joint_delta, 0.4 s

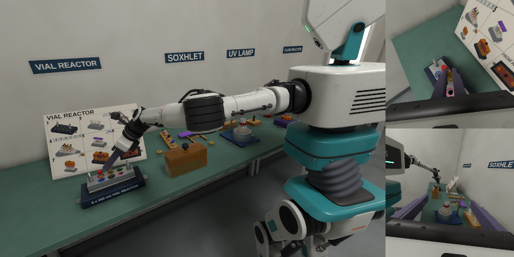R joints 34 38 -16 95 127 -80 117, 449 -102 1085, -8 99 -7, 100 8 3, 128. L joints 78 120 -95 92 -125 53 69, 194 844 929, 13 66 -74, 98 -20 -1, 16. Torso joints 351. Base. Camera -448 614 1331, 90 -17 -41, -20 -98 -5

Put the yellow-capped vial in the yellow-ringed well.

L500492474494487479521495
